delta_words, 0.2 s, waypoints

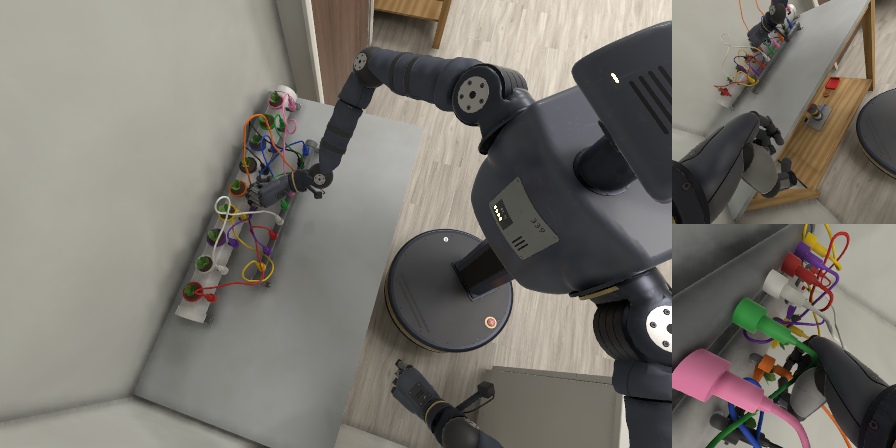R -310 980 464, -87 17 46, -47 0 -89, 2, tips 18 35 105, 18 60 108, 6 44 69, -10 41 60, -21 40 54. L 128 968 -62, 0 100 0, 67 0 -74, 11, tips 17 -28 107, 18 -66 108, 6 -43 74, -10 -40 66, -21 -39 60. Base. Camera 1106, -5 94 33, 100 5 0

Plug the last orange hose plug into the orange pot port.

R right 1 up 13 near 2 tipaway 0 open 6t499495501i500504500m500499505r500500503l500499504 L right 0 open 1t500500500i500500500m500500499r500500500l501500499 B500500500
